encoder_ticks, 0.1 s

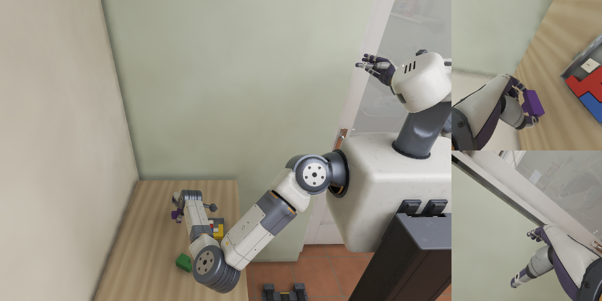R joints 71 41 -41 132 -159 74 -35, 550 -94 690, 61 79 7, 79 -61 2, 96, tips 15 -12 123, 21 106 124, 4 106 125, -13 107 122, -28 104 102. L joints -37 42 31 101 35 -42 -15, 342 619 97, 0 41 -91, -100 0 0, 39, tips 15 -10 125, 15 -84 126, 6 -45 63, -10 -42 56, -22 -41 51. Torso joints 901. Camera -461 461 984, 82 -4 -57, -3 -100 2
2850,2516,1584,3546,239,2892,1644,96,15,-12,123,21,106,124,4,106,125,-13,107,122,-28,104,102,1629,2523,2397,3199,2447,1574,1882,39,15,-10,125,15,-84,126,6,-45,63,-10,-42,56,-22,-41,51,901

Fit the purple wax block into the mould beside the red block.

2850,2517,1584,3546,239,2891,1644,96,15,-12,123,21,106,124,4,106,125,-13,107,122,-28,104,102,1709,2444,2386,3241,2278,1456,2000,24,16,-33,121,17,-62,123,6,-45,63,-11,-42,56,-21,-41,51,901
